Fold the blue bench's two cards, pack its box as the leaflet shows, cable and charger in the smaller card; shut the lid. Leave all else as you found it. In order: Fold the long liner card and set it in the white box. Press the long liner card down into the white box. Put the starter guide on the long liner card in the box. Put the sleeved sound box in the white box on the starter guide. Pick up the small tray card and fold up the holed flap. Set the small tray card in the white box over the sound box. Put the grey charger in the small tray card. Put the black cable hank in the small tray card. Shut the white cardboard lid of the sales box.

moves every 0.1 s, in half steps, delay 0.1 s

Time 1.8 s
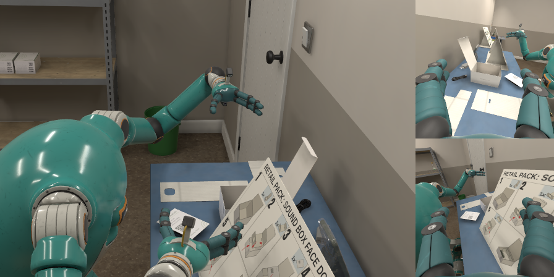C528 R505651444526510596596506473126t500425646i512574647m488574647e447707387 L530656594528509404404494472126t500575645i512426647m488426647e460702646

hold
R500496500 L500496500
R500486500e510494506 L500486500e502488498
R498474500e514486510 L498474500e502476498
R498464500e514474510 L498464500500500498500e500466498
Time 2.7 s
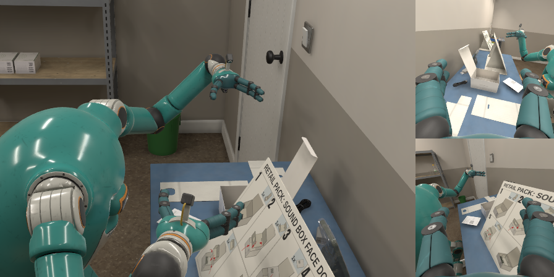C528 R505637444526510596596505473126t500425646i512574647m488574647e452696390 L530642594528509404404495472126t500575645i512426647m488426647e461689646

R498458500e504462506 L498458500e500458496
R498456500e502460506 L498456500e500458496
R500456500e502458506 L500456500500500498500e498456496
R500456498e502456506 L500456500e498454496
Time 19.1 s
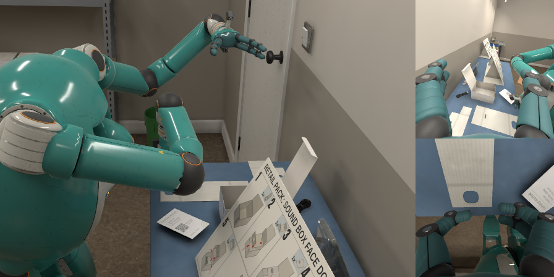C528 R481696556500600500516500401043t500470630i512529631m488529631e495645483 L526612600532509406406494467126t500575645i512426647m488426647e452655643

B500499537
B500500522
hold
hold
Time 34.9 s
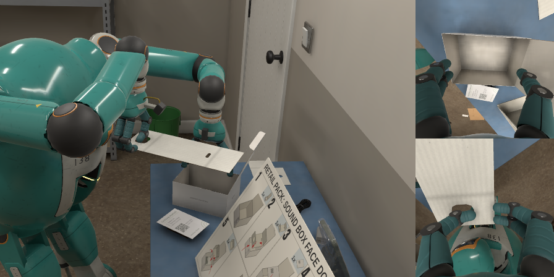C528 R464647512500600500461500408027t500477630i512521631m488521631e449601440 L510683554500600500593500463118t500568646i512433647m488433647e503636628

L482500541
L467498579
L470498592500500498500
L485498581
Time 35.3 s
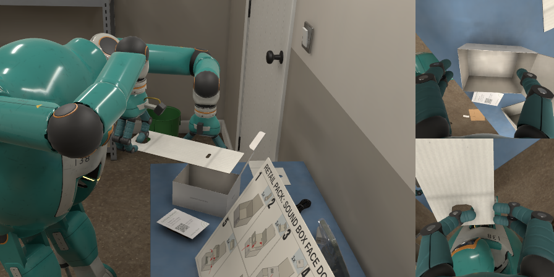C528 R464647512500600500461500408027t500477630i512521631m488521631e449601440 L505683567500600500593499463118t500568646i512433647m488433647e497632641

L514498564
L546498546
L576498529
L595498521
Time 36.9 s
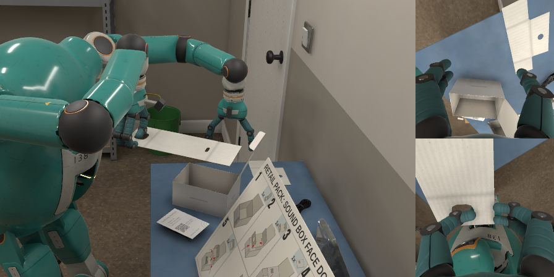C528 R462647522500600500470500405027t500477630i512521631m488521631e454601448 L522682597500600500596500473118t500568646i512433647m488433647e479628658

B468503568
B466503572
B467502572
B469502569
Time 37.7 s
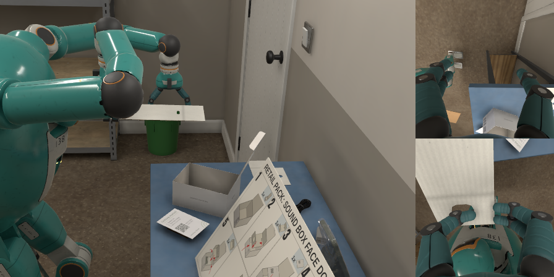C528 R443647555500600500507500400027t500477630i512521631m488521631e462601483 L472682647500600500600500510118t500568646i512433647m488433647e409628688

hold
hold
hold
hold
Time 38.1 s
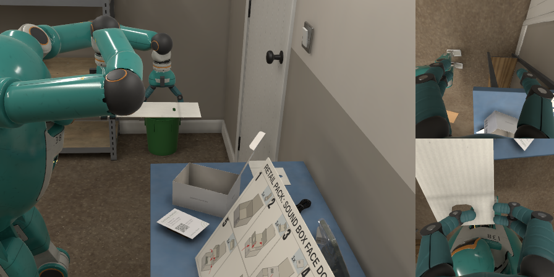C528 R443647555500600500508500400027t500477630i512521631m488521631e462601485 L470682648500600500599500511118t500568646i512433647m488433647e407628688

hold
hold
hold
R506504502500502500500
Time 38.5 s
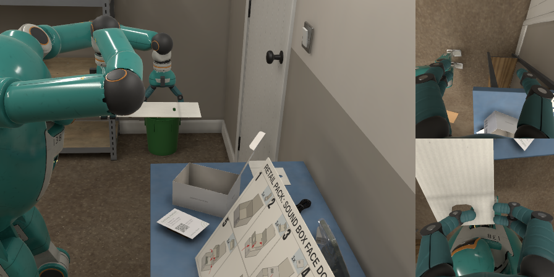C528 R442647556500600500508500400027t500477630i512521631m488521631e462601485 L470682648500600500599500511118t500568646i512433647m488433647e407628688

R528526504500514500500
R554550509500526500500
R567562510500532500500
R569564511500534500500t500512494i500491495m500489494
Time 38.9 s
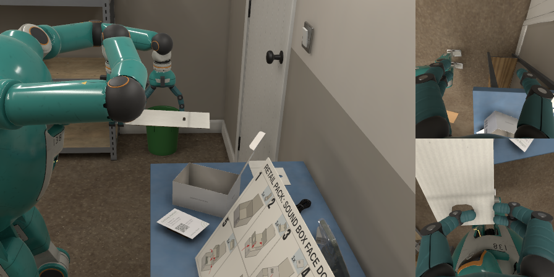C528 R452656557499600500492500400027t500477630i512521631m488521631e463606484 L470682648500600500599500511118t500568646i512433647m488433647e406628688

R568564513500534500500t500514494i500489495m500488494
R569564511501532498500t500515493i500488494
R565560506501530498500t500515492m500488494
R561556502501524498500
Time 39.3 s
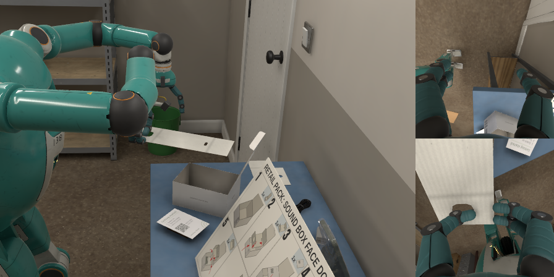C528 R466670559499600500469499405027t500477631i512520630m488521630e464614485 L470682648500600500599500511118t500568646i512433647m488433647e406628688

R557550494501514498500i500489495
R550542485
R544540483t500514492i500490495m500489495
R538544486t500511493i500493496m500492496
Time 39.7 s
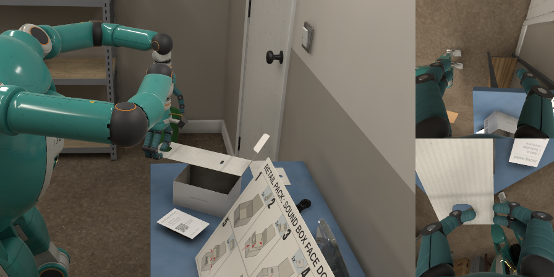C528 R478680556500600500463500407027t500477631i512520630m488521630e463620483 L470682648500600500599500511118t500568646i512433647m488433647e406628688

R522548493
R509550497
R503542499i500493497
R500530500
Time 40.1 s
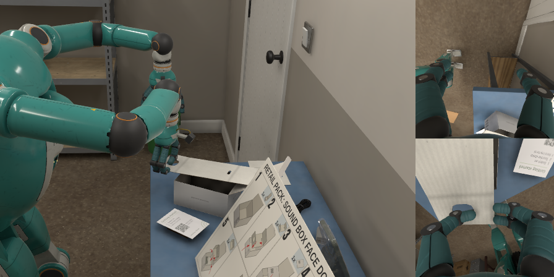C528 R481690555500600500463500407027t500477631i512521630m488521630e463625483 L470682648500600500599500511118t500568646i512433647m488433647e406628688

R499516502
hold
hold
hold
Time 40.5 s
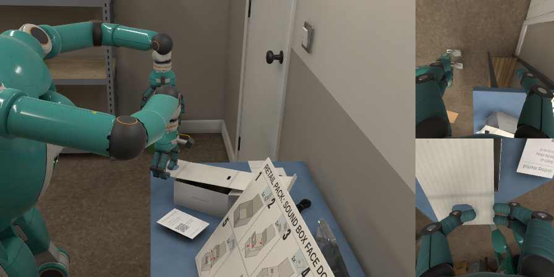C528 R481692555500600500463500407027t500477631i512521630m488521630e463626483 L470682648500600500599500511118t500568646i512433647m488433647e406628688

hold
hold
hold
hold
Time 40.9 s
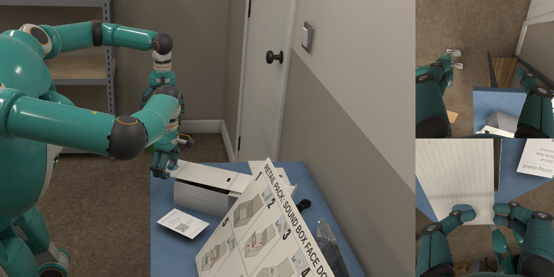C528 R481692555500600500463500407027t500477631i512521630m488521630e463626483 L470682648500600500599500511118t500568646i512433647m488433647e406628688

hold
hold
hold
hold
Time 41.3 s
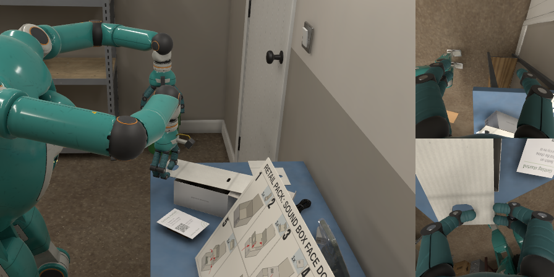C528 R481692555500600500463500407027t500477631i512521630m488521630e463626483 L470682648500600500599500511118t500568646i512433647m488433647e406628688

R502498497500504500500
R506496494500508500500
R505496496
hold
hold
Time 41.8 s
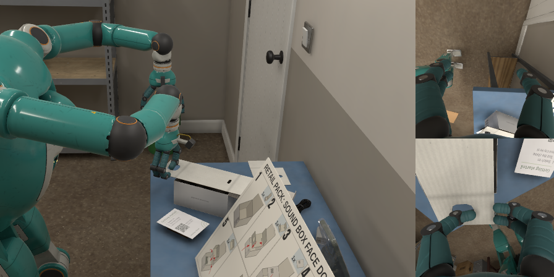C528 R481691555500600500460500408027t500477631i512521630m488521630e463626483 L470682648500600500599500511118t500568646i512433647m488433647e406628688

hold
R500502500500502500500
R501504498t500509495i500494498m500493497
R501506498t500503498i500498499m500498499
Rt500499500i500501500m500501500
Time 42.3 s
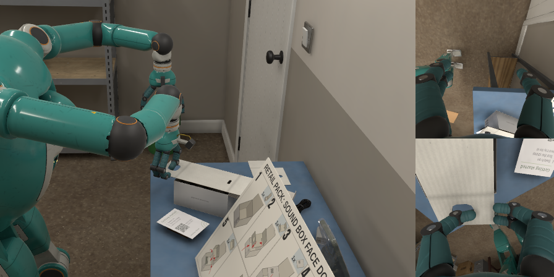C528 R481692555500600500459500409027t500477631i512521630m488521630e463626483 L470682648500600500599500511118t500568646i512433647m488433647e406628688

Rt500497500i500502500m500502500
Rt500496500i500504500m500504500
Rt500495500i500505500m500505500
Rt500497499
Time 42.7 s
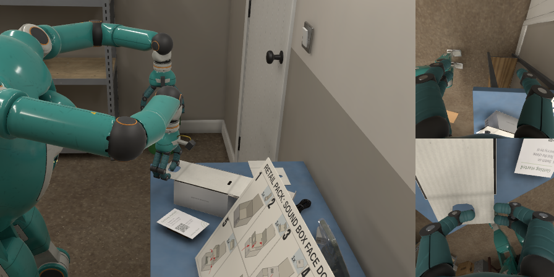C528 R481692554500600500459500409033t500474630i512523630m488524630e463626482 L470682648500600500599500511118t500568646i512433647m488433647e406628688

hold
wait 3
R500502500
hold
R500494500
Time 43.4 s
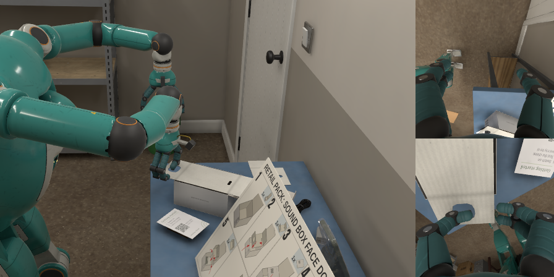C528 R481692554500600500459500409038t500472629i512526630m488527630e463626483 L470682648500600500599500511118t500568646i512433647m488433647e406628688

R500480500
R500458500
R500448500
R500462500
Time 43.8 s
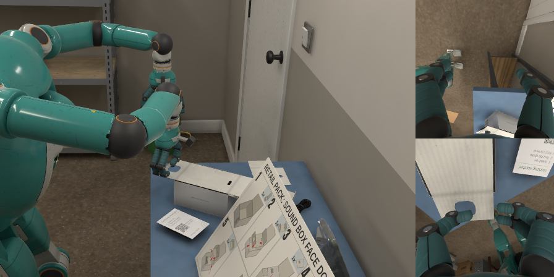C528 R481686554500600500459500409038t500472629i512526630m488527630e463622482 L470682648500600500599500511118t500568646i512433647m488433647e406628688

hold
hold
R500498500
hold
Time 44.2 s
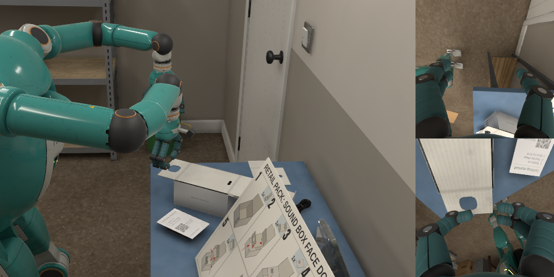C528 R481683555500600500459500409038t500472629i512526630m488527630e463621482 L470682648500600500599500511118t500568646i512433647m488433647e406628688

Rt500495506i500506506m500505506
Rt500483514i500520515m500520515
Rt500469516i500537516m500536516
Rt500463511i500540510m500540510
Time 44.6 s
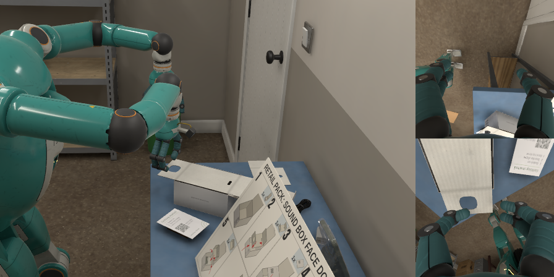C528 R481683555500600500459500409074t500456643i512546645m488546645e463621482 L470682648500600500599500511118t500568646i512433647m488433647e406628688

Rt500474504i500527502m500527502
Rt500483499i500513499m500513499
Rt500492498
hold
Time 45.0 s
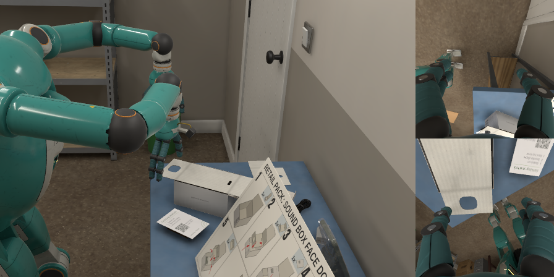C528 R481683555500600500459500409126t500427646i512574647m488574647e463621482 L470682648500600500599500511118t500568646i512433647m488433647e406628688

R503500499500504500500t500503499i500496500m500496500
R518500498500528500500t500505500i500495500m500495500
R535498497500554500500t500505500i500495500
R544496498500568500500t500501500i500501500m500501500
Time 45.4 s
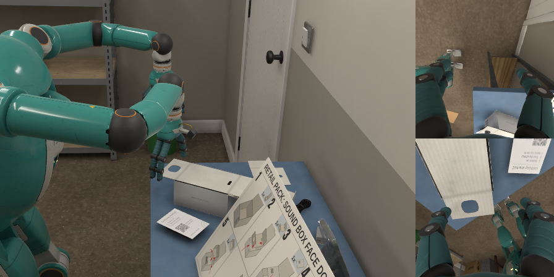C528 R485683554500600500442500419122t500430646i512569647m488569647e463622483 L470682648500600500599500511118t500568646i512433647m488433647e406628688

R546496499500570500500t500506502i500496502m500496502
R547496497500568500500t500501500i500498500m500497500
R545496496500568500500t500507502i500493502m500493502
R544496498501568498500t500515503i500487502m500488502
